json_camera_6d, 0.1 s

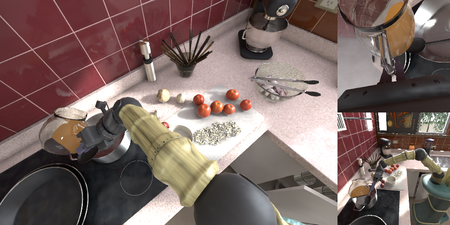R -276 118 490, -75 55 37, 40 -7 91, 11. Camera 1602, -6 -52 -85
{"arm": {"position": [-0.276, 0.118, 0.490], "rotation": [-0.523, -0.836, 0.167, 0.401, -0.068, 0.914], "gripper": 0.011}}

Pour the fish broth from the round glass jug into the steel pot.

{"arm": {"position": [-0.279, 0.119, 0.488], "rotation": [-0.513, -0.840, 0.174, 0.378, -0.040, 0.925], "gripper": 0.000}}
